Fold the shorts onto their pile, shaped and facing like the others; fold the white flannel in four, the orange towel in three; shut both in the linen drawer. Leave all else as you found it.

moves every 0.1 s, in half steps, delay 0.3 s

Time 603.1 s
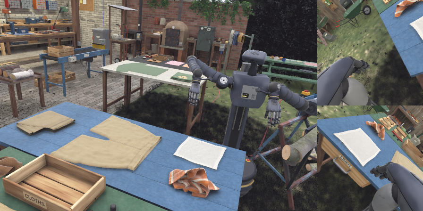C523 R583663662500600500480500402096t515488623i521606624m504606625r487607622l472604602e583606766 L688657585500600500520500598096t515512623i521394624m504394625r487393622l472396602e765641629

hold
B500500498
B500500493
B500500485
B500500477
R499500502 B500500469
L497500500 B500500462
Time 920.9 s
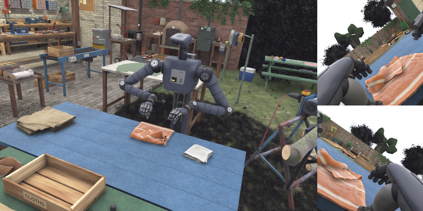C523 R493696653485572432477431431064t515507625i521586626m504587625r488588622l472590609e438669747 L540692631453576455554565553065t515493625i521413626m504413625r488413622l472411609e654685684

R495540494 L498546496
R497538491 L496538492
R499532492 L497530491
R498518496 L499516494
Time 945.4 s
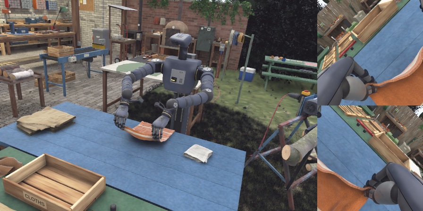C523 R457685580498599486484486402000t515543625i522553626m504549627r488547621l472549609e454636690 L509686557492599489561514578000t515460625i521449626m506449626r488453622l472451609e594637627

R500498500
hold
hold
R500498500
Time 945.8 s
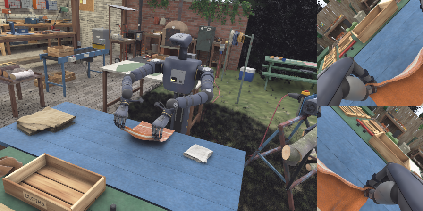C523 R457685580498599486484486402000t515543625i522553626m504549627r488547621l472549609e454636690 L509685557492599489560514578000t515460625i521449626m506449626r488453622l472451609e594637627

hold
hold
hold
hold
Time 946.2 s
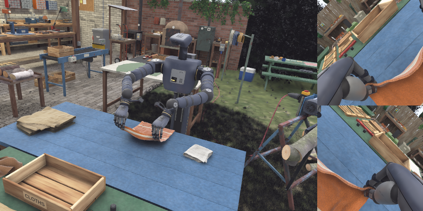C523 R457685579498599486484486402000t515543625i522553626m504549627r488547621l472549609e454636690 L509685557492599489560514578000t515460625i521449626m506449626r488453622l472451609e594637627

hold
hold
hold
hold
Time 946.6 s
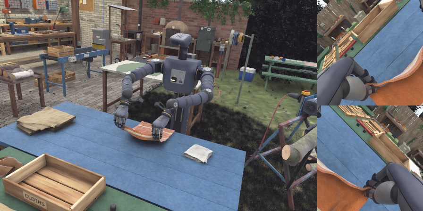C523 R457685579498599486484485402000t515543625i522553626m504549627r488547621l472549609e454636690 L509685557492599489560514578000t515460625i521449626m506449626r488453622l472451609e594637627

hold
hold
hold
hold
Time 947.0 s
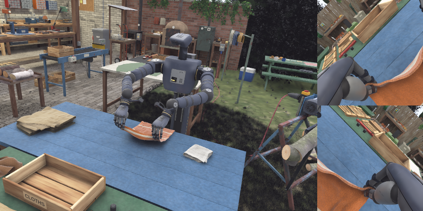C523 R457685579498599486484485402000t515543625i522553626m504549627r488547621l472549609e454636690 L509685557492599489560514578000t515460625i521449626m506449626r488453622l472451609e594637627

hold
hold
hold
hold
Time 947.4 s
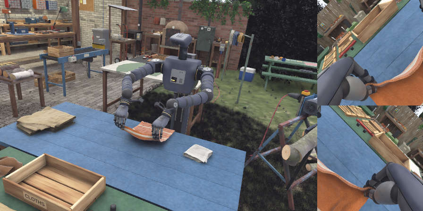C523 R457685579498599486484485402000t515543625i522553626m504549627r488547621l472549609e454636690 L509685557492599489560514578000t515460625i521449626m506449626r488453622l472451609e594637627

hold
R496500495 L497500493
R494500488 L495500487
R493502485 L493500485
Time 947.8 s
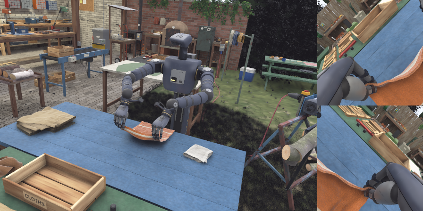C523 R457685579498599486484486402000t515543625i522553626m504549627r488547621l472549609e454636690 L509685557492599489560514578000t515460625i521449626m506449626r488453622l472451609e594637627

R495502487502502501500 L495500487
hold
R501498498500500500500 L500498497
hold
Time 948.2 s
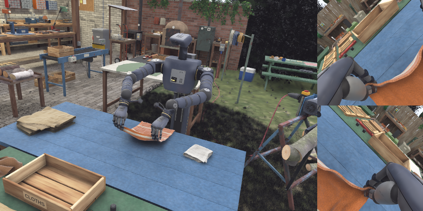C523 R456685577498599486484486402000t515543625i522553626m504549627r488547621l472549609e456636688 L508686555492599489560514578000t515460625i521449626m506449626r488453622l472451609e591637627

hold
R501496506497500500500 L503496507496500502500
R505492513494500501500 L507492515495500504500
R511488522492500501500 L513490524494500505500
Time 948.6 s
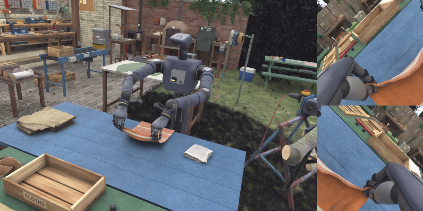C523 R456685577497599486484486402000t515543625i522553626m504549627r488547621l472549609e458636687 L507685554491599489560514578000t515460625i521449626m506449626r488453622l472451609e589637628

R514488529489500502500 L513488531491500506500e556498493
R515490535487500501500 L515488535490500508500e559502495
R515492537487498501500 L515490537489500509500e559512500
R515494537486498502500 L517496539489500509500e555514502
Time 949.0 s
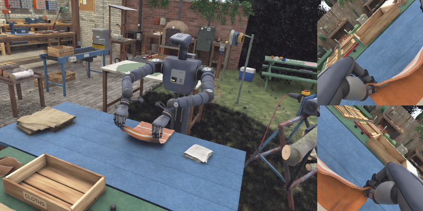C523 R457684580496598481483481403000t515543625i522553626m504549627r488547621l472549609e453636691 L509684557489598485560519578000t515460625i521449626m506449626r488453622l472451609e596638627

R517496539484500501500 L517496539489500509500
R517500539484500501500e470516543 L518500537489500509500
R515504537486500502500 L518504537489500509500
R515512537487500501500 L517510539489500509500
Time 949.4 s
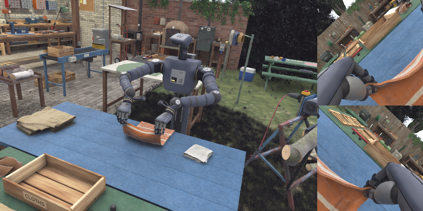C523 R460682587495596471485471406000t515543625i522553626m504549627r488547621l472549609e444639700 L512682565482595476558530576000t515460625i521449626m506449626r488453622l472451609e608639626

R515514537487500501500 L515514537490500508500
R515518537486500502500 L516520536490500508500
R516520536486500502500 L516520536489500509500
R516522536486500502500 L516522536489500509500
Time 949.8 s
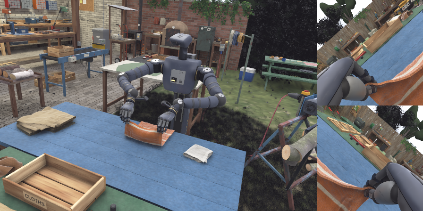C523 R463683594494592462485462409000t515543625i522553626m504549627r488547621l472549609e438644709 L515683572476592469556539573000t515460625i521449626m506449626r488453622l472451609e618645628

R515522535488500504500 L516522533490500508500
R514524532488498504500 L514524532492500509500
R511524530487500501500 L514524529492500509500e522528520
R512526528487500501500 L512526528490500508500e521528522
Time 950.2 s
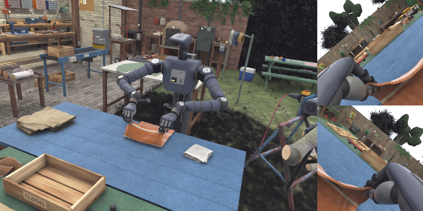C523 R467687602492588453485452413000t515543625i522553626m504549627r488547621l472549609e436652718 L518687579471588461553548570000t515460625i521449626m506449626r488453622l472451609e625652632

R512528528489500502500 L512528528490500508500e517532524
R512532528488500504500 L512532528490500508500
R511534527488500504500e510534531 L512534525490500508500
R510534521489500502500e511530527 L510534521491500506500
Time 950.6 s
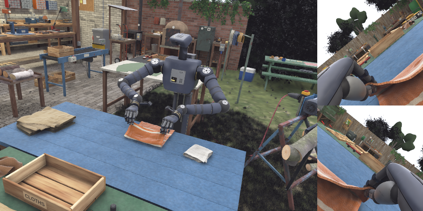C523 R470692609491582444486443419000t515543625i522553626m504549627r488547621l472549609e437660725 L521692586465582455550557565000t515460625i521449626m506449626r488453622l472451609e630659637

R509530518490500500500 L509530518491500506500
R507526515492500501500 L507524515494500505500
R505518511494500501500 L505518511497500505500
R503510507497500500500 L503510507
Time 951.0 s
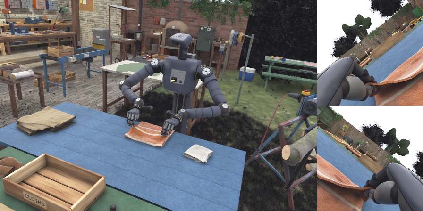C523 R472699614490577437487436424000t515543625i522553626m504549627r488547621l472549609e439667732 L524699591461577449547564561000t515460625i521449626m506449626r488453622l472451609e633666643

hold
hold
hold
R501500506 L504500505498500499500
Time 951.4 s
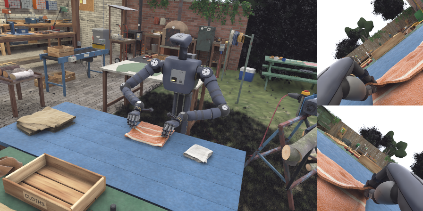C523 R473702616489575434488434426000t515543625i522553626m504549626r488547621l472549609e441671735 L524702593459574447545567559000t515460625i521449626m506449626r488453622l472451609e634670646

R505502511 L508502510
R507502515497500500500 L508504513
R506502516 L507502515
R506504516 L507502515
R505502513 L508502513
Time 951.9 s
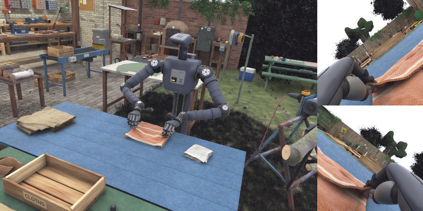C523 R473703617489575434488433426000t515543625i522553626m504549627r488547621l472549609e441671736 L525703595460574447545567559000t515460625i521449626m506449626r488453622l472451609e635671647

R504502508 L506502509
hold
hold
R500500500
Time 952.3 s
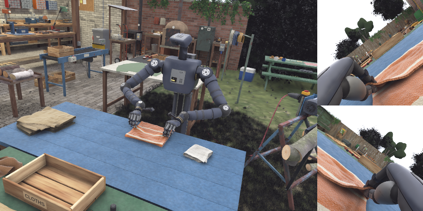C523 R474703620489574434488433427000t515543625i522553626m504549626r488547621l472549609e441672739 L527703597460574447545567559000t515460625i521449626m506449626r488453622l472451609e637671648

Rt506542475m502486492r500501501 Lt506457475i497525487
Rt504527486i498486494m501497496r499509502l498508501 Lt504471485i498513494m499504496r499492501l498493502
Rt501496498i499509499m500511498r499522502l497522502 Lt501503498i500489501m498484500r499480502l498478502
Rt500472500i499524499m500526500r499529500l500530500 Lt500526500i500477501m498474500r499470501l500470501
Rt500467500i499523499m501529500r500521499 Lt501531500i501472499m499477499r500478499
Rt500471500i499521499m501521500r501510499 Li501478498m500484499r501489498
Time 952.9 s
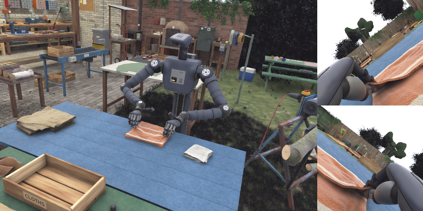C523 R475703620489574434488433427000t514543625i522554626m503549626r488549622l472550609e441672739 L527703598460574447545567559000t515460625i521448626m506449626r487452622l472450609e637671649

Rt500489499i500509499r501507499l501506499 Lt500510499i500490498m500492499r501493498l501494498
Ri500503500 Lt500501500m500496500
Rt500501500 Lr500496500
hold
